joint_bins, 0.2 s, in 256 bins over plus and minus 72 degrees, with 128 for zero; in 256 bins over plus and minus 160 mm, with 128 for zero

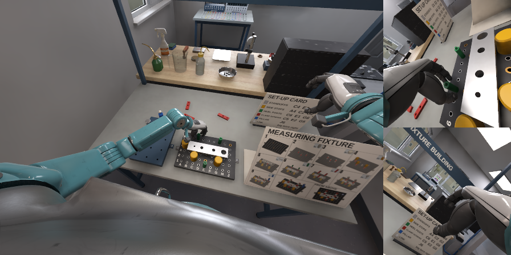R joints 42 63 -39 134 17 -69 62, 502 -269 384, 56 0 -83, 83 0 56, 65, tips 15 6 125, 24 87 125, 7 87 126. L joints 30 20 -45 84 37 -54 -7, 484 78 58, 1 -1 -100, -72 69 -1, 34, tips 15 -22 124, 24 -71 126, 7 -72 126. Torso joints 471. Base. Head 14 53. Camera 97 18 659, 58 15 -80, 25 -97 0

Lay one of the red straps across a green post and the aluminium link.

128 128 128 128 128 128 128 175 128 128 128 128 128 128 128 128 128 129 129 129 133 128 124 131 92 128 128 128 128 128 128 128 128 128 128 128 128 128 128 128
